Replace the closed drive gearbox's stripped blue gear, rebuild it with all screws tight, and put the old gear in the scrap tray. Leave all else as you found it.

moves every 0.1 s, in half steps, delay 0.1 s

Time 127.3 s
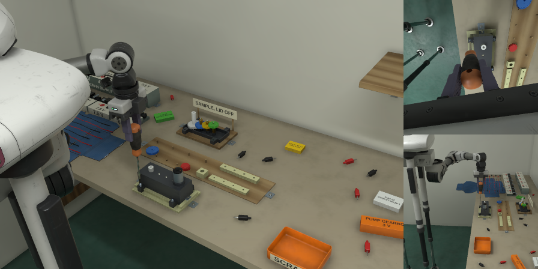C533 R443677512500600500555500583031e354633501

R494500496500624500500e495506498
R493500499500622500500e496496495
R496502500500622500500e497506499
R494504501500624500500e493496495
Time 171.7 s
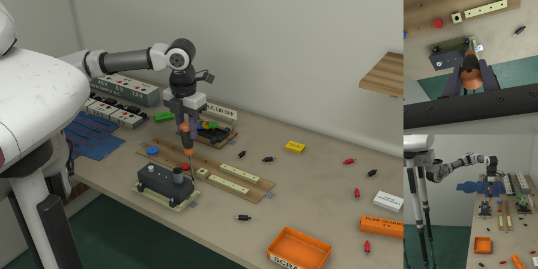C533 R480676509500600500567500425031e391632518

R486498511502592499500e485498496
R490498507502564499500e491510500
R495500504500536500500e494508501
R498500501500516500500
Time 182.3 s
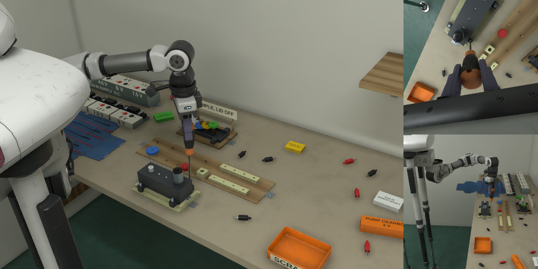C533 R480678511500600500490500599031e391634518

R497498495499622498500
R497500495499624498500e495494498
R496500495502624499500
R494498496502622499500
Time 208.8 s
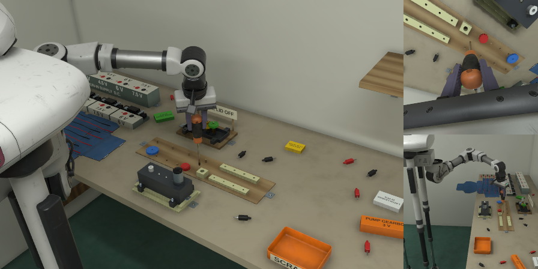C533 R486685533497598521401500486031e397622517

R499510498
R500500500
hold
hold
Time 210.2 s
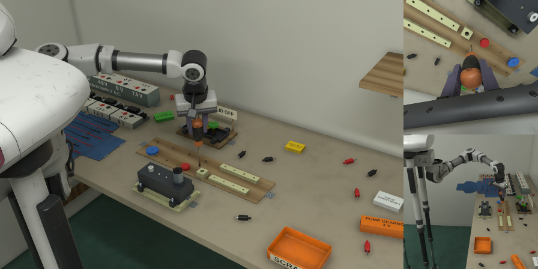C533 R487687530498598519401500486032e397623517

R503510483462500496500
R501510488464500495500
R501508493464500495500
R501508497464500495500
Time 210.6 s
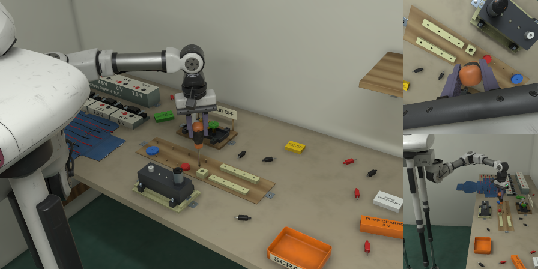C533 R487688526501600490401500486032e396632519

R502508499464500495500
R500510500464500495500
R499510498464500495500
R501512497464500495500
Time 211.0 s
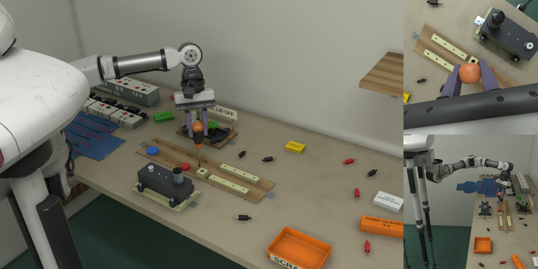C533 R487687525504595469401500486032e397637520

R502512499467500496500
R501514502479500497500
R501514502
hold
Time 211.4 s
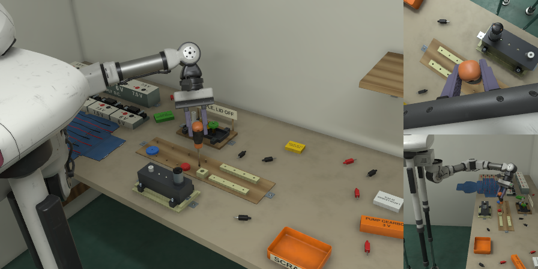C533 R487687525507586449401500486032e399644521

hold
R501496502498500501506
R506476499
R521454492500500500500
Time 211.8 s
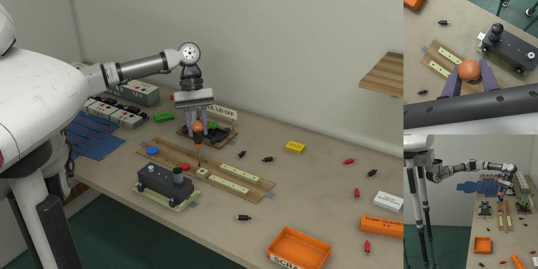C533 R487687525507585448401500486031e399644521

R537450484503500501500
R563470474512502501500
R587494469521502503500
R606506462536502505500
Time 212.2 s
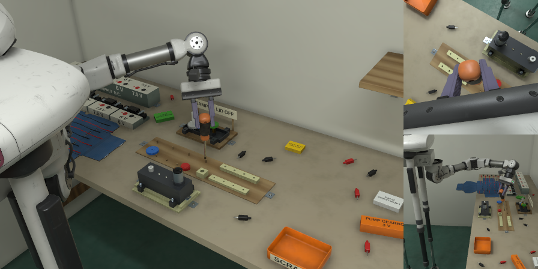C533 R495679522507587451401500486031e406639521

R616510459546502507500
R618516460551502504500
R618528463551502504500e615466466
R612544465549502505500e620484459
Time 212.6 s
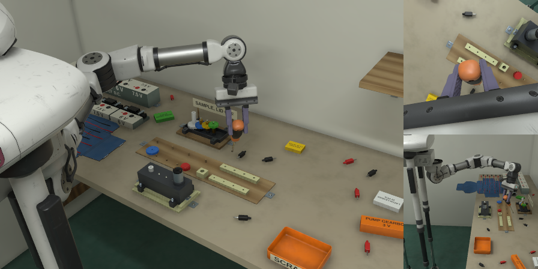C533 R522681513502599483401500489031e433628516

R609556464549502505500
R606562466548502503500
R606564466546504504500
R606566466546504504500
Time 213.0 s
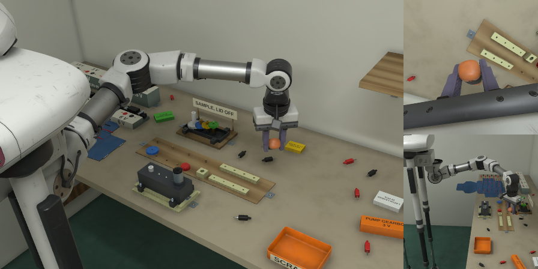C533 R542691506498599513401499490031e453627508

R604564467546502502500
R594558470543502501500
R582552476539502503500
R562552481530502501500
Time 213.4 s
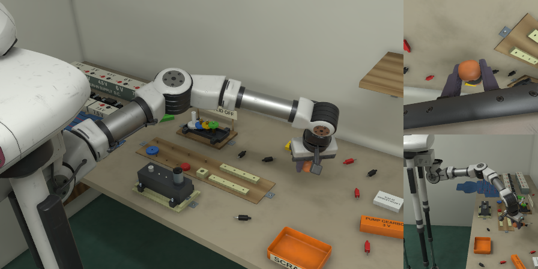C533 R564703500496590543400500492031e478634488

R542556486520502499500
R524560495511502499500
R512562497507500501500
R504556500
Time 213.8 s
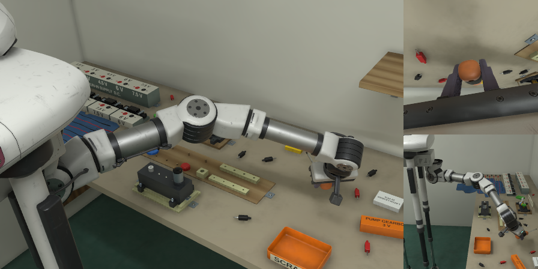C533 R574714496496582557400500493031e489644474

R502544499
R499522503
R500506500
hold
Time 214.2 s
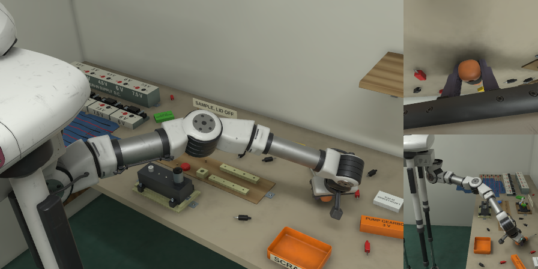C533 R575724496496581558400500493031e491651470

hold
R500502500
R500506500
R499508498
R499510498
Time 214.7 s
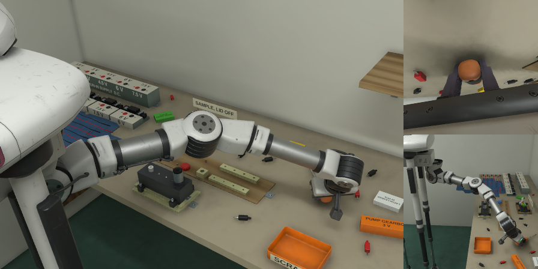C533 R575724496496581558400500493031e491651470

R500512500
R500500500
hold
hold
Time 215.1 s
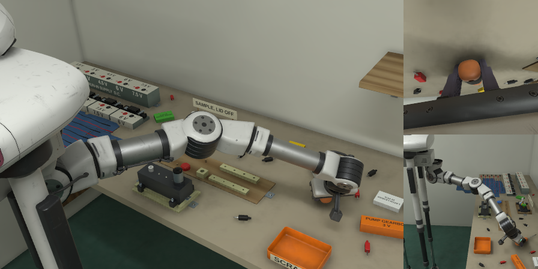C533 R575724496496581558400500493031e491651470

hold
hold
hold
R500500500500500500521
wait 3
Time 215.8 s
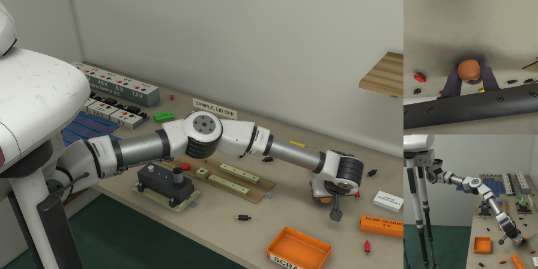C533 R575725496496581558400500493031e491651470

hold
hold
R499496498
R500482496
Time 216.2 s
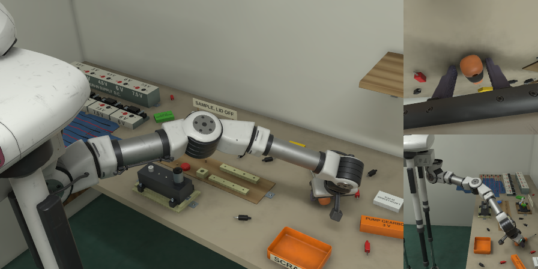C533 R575724496496581558400500493052e491651470

R502464490
R502446486
R496440487498502501496
R479452494496506500500
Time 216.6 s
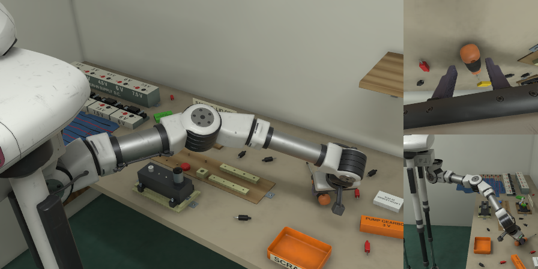C533 R575716494496581558400500493052e490647471

R457472503491510500500
R428488513484514499500
R405496520480520501496
R390500525479524502500
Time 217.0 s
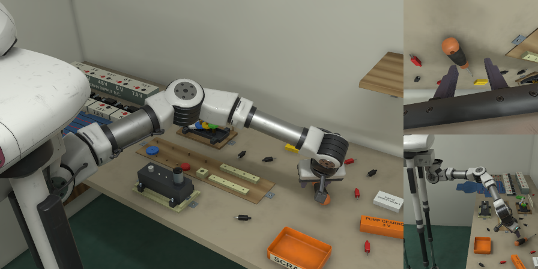C533 R561711496502586551400500504044e476634490

R383502526477526502496
R381502525475526503500
R378500524476526505496
R379500526476526505500
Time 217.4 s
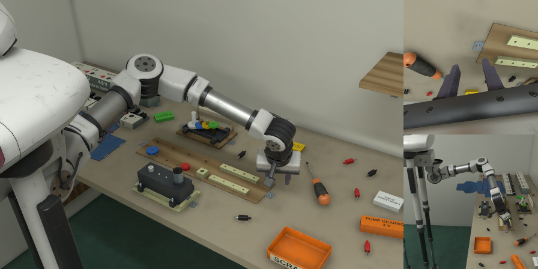C533 R539712500508593537402500521036e457629506

R379502526477526507496
R377502526477526507500
R377500526478526509496
R377500526478526511500
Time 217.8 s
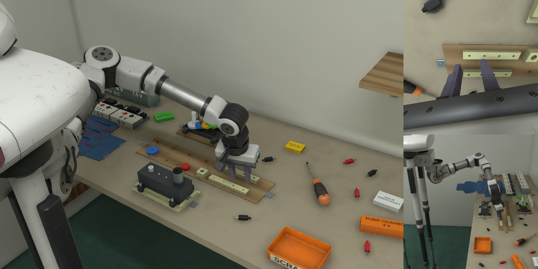C533 R510712506508598518409500541028e422626518

R381500525478526511496
R389500523480524510500
R403500520483520511496
R429500514488514508500
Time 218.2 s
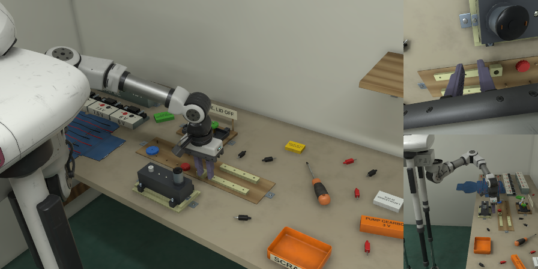C533 R488712510504600505416501554020e403626518

R456500510494510505500
R478500506
R492500502499502503500
hold
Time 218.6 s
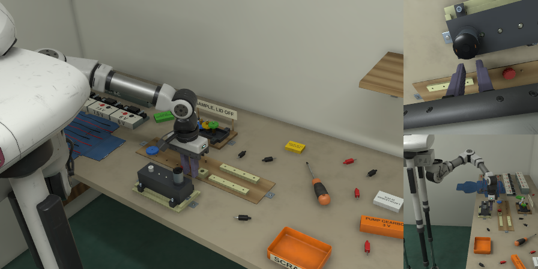C533 R480712512501600500420500560020e393626517

hold
R500516500
R497528499
R497532499
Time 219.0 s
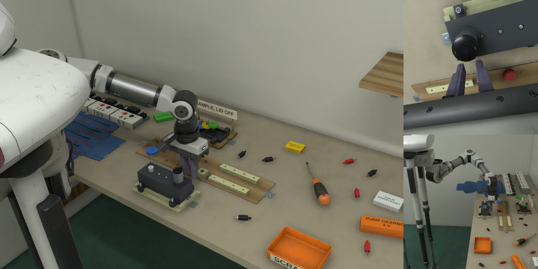C533 R480714512500600500420500560020e394626517

R499528498
R499526498
R500522500
hold
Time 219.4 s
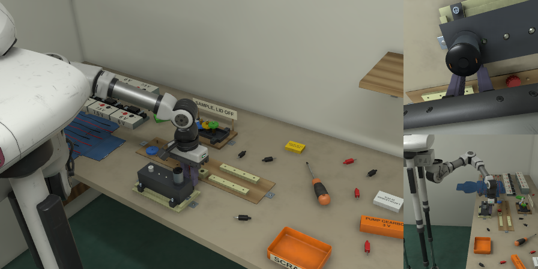C533 R479720511500600500420500560020e394629518

R500504500
hold
R500500500500500500497
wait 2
R500500500500500500497
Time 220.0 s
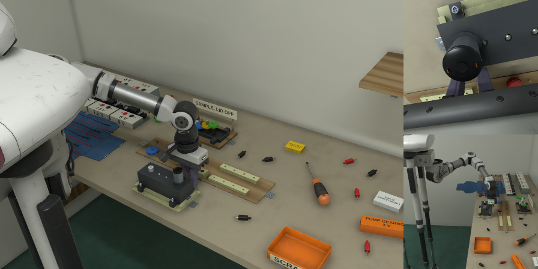C533 R479721511500600500420500560019e395630518

R500500500500500500497
R500500500500500500497
R500500500500500500497
R500500500500500500497
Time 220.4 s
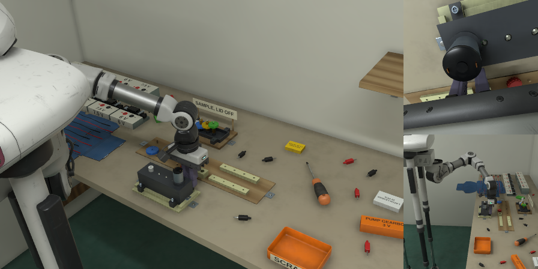C533 R479721511500600500420500560013e395630518

R500500500500500500497
hold
R500500500500500500497
hold
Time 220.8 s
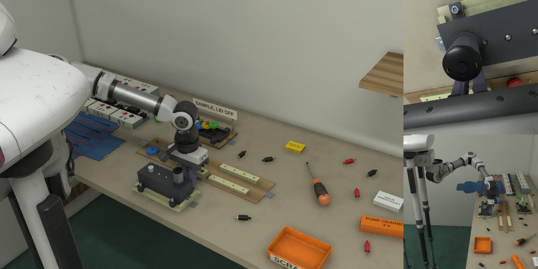C533 R479721511500600500420500560008e395630518

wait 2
R500490500
R500478500
R503470501
R504468503
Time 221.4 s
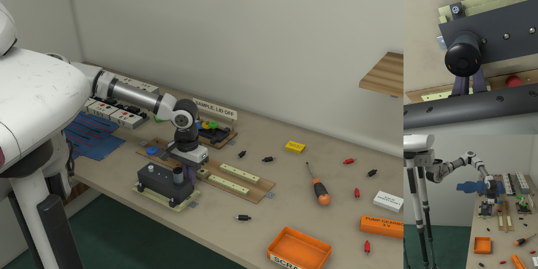C533 R479718511500600500420500560008e394628518

R513468509
R525470515
R549484527
R570500539
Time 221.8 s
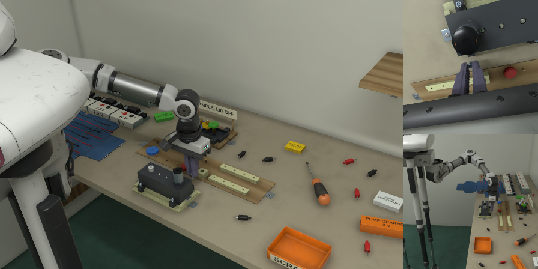C533 R482712513500600500420500560008e396626518

R589512550
R597516553
R589516550
R576516543500500500500
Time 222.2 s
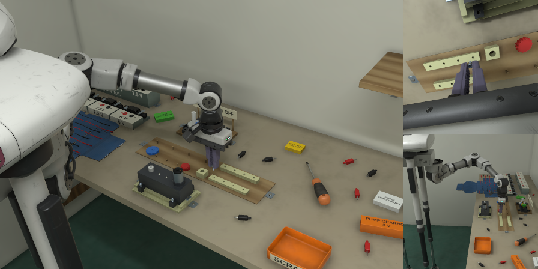C533 R499713523500600500420500560008e412631520

R556512533
R537508522
R519502511
R506500504
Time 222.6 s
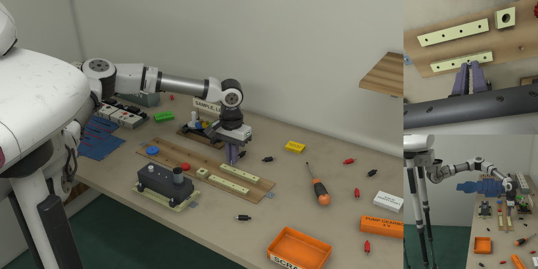C533 R513715530499600500420500560008e425636519

hold
hold
R500502500
R500508500
R502512499
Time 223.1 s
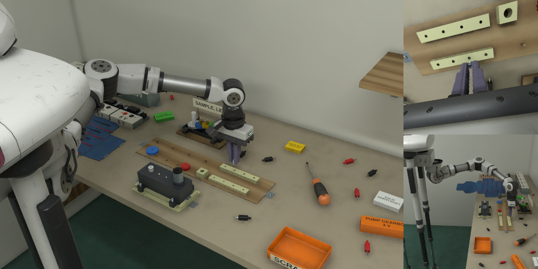C533 R513716531500600500420500560008e425636519

R502512499
R501510497
R501510497
R502510499
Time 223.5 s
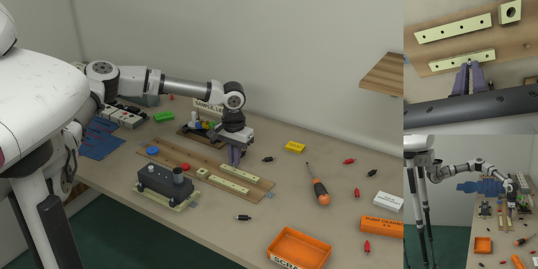C533 R513718530500600500420500560008e426637519

R500510500
R500510500
R500510500
R500508500
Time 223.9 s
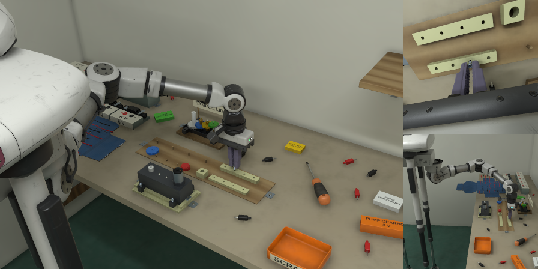C533 R513720530500600500420500560008e426638519

R499506498
R499506498
R500506500
R500506500
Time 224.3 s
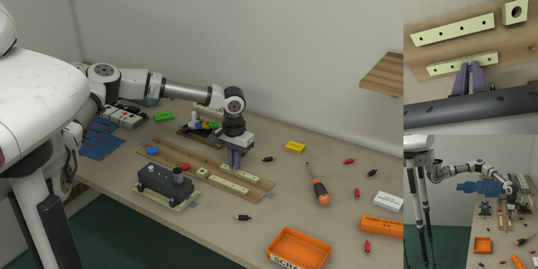C533 R513721530500600500420500560008e426639519

R500506500
R500508500
R500510500
R500512500
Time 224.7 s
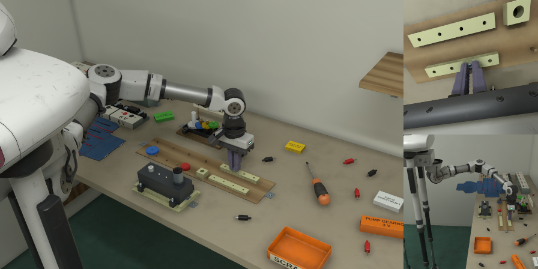C533 R513723530500600500420500560008e427640519

R500500500
hold
hold
hold
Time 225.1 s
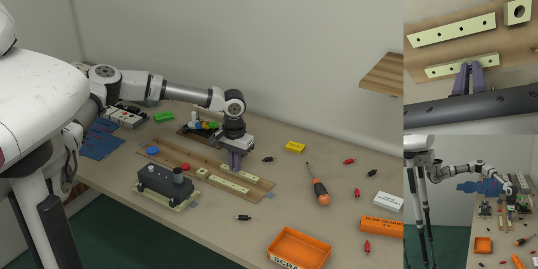C533 R513723530500600500420500560008e427640519

hold
hold
R500500500500500500509
hold
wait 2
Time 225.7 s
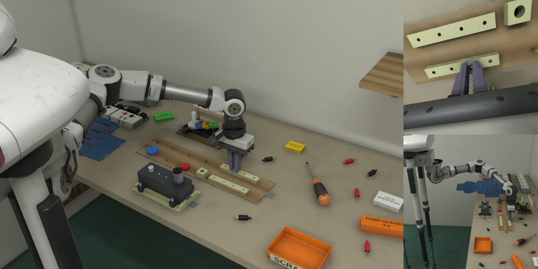C533 R513723530500600500420500560015e427640519

R500498500
R498484501
R494468501500500500503
R474466502
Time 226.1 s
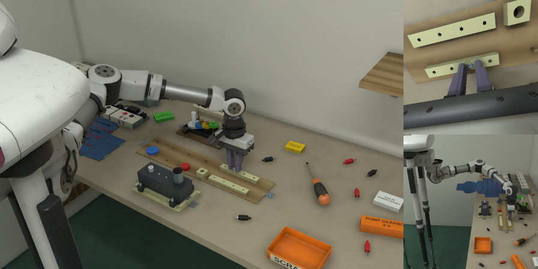C533 R513722530500600500420500560017e426639519

R449474500
R419480502
R396484502
R383484502
